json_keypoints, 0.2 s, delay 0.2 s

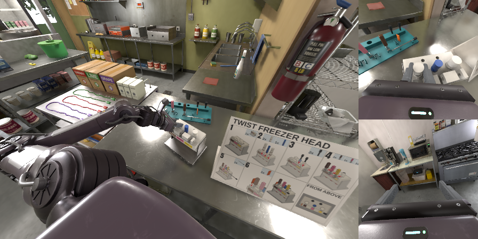R 109 -656 452, 49 -83 -26, -87 -43 -24, 110. L 449 340 161, 76 -23 -61, -29 -96 0, 25. Base. Head 40 44. Camera 113 53 612, 55 47 -69, 65 -76 0
{"right": {"points": [50.6, -556.1, 483.2, 165.6, -627.8, 467.4, 52.7, -684.3, 436.6]}, "left": {"points": [358.4, 367.5, 234.6, 442.6, 318.2, 161.2, 455.6, 361.0, 161.0]}, "base": [0.0, 0.0, 0.000], "head": [0.702, 0.765]}

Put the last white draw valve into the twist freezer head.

{"right": {"points": [48.6, -557.4, 482.4, 163.7, -629.2, 466.7, 50.8, -685.7, 435.8]}, "left": {"points": [356.5, 366.3, 217.8, 443.5, 329.0, 143.4, 449.4, 348.4, 143.3]}, "base": [0.0, -0.1, 0.000], "head": [0.700, 0.765]}
